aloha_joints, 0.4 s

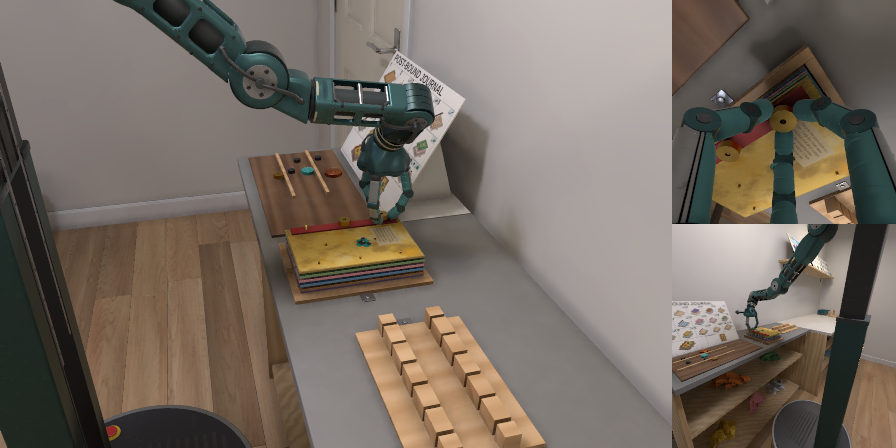R joints 5 39 44 36 -101 64, 550 24 77, 0 0 -100, 38 -93 0, 22, tips 0 -20 152, 16 9 152, -17 10 153. Torso joints 785. Base. Camera 212 -948 630, 21 84 -49, 97 -25 0
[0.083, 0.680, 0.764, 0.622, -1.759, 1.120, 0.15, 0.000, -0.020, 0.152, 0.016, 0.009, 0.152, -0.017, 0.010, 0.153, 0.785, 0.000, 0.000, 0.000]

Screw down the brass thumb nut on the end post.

[0.092, 0.464, 1.155, 0.668, -1.432, 1.818, 0.03, 0.000, -0.010, 0.147, 0.004, 0.002, 0.146, -0.004, 0.002, 0.145, 0.785, 0.000, 0.000, 0.000]
